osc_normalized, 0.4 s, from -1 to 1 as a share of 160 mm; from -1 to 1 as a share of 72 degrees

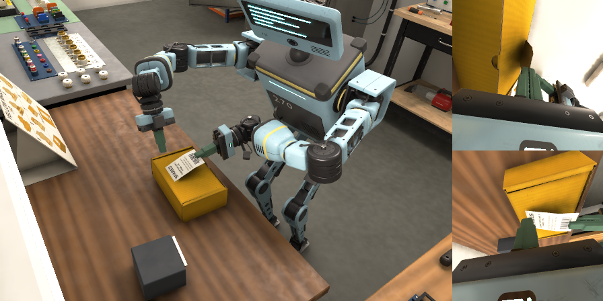R 653 -120 939, 9 41 -91, -97 23 1, 0. L 570 -37 916, 95 -24 -22, 21 -4 98, 0. Base. Camera 1175 648 1688, -57 -53 -63, -71 70 5

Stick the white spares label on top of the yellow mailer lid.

[0.082, 0.273, -0.202, 0.000, 0.000, 0.000, 1.00, -0.015, 0.007, -0.120, 0.000, 0.000, 0.000, 0.96, 0.000, 0.000, 0.000]
